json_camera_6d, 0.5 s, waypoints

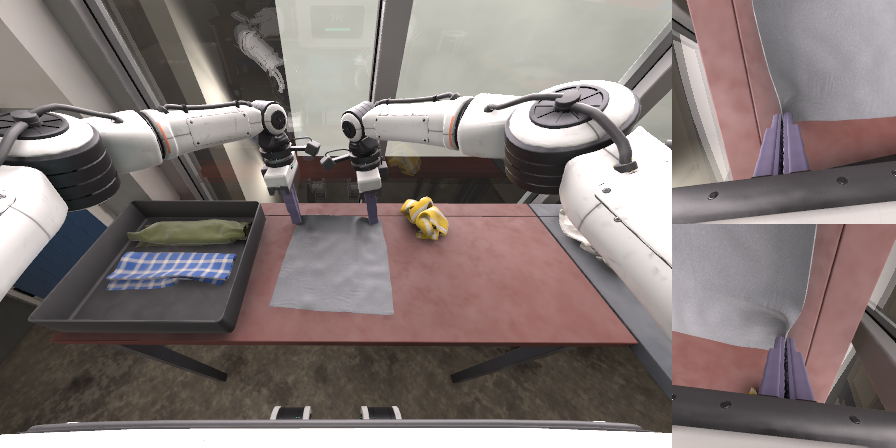R 102 -16 614, 21 71 67, 1 -69 72, 2. L -109 -17 616, 11 75 65, -2 66 -75, 2. Base. Head 0 49. Camera 1281, 0 -66 -75
{"right": {"position": [0.102, -0.016, 0.614], "rotation": [-0.979, 0.146, 0.146, 0.005, -0.689, 0.724], "gripper": 0.002}, "left": {"position": [-0.109, -0.017, 0.616], "rotation": [0.994, -0.073, -0.084, -0.015, 0.659, -0.752], "gripper": 0.002}, "base": [0.000, 0.000, 0.000], "head": [-0.002, 0.851]}

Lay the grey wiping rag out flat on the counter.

{"right": {"position": [0.102, -0.016, 0.614], "rotation": [-0.979, 0.145, 0.146, 0.006, -0.690, 0.723], "gripper": 0.012}, "left": {"position": [-0.109, -0.017, 0.616], "rotation": [0.994, -0.074, -0.083, -0.015, 0.652, -0.758], "gripper": 0.012}, "base": [0.000, 0.000, 0.000], "head": [-0.002, 0.851]}
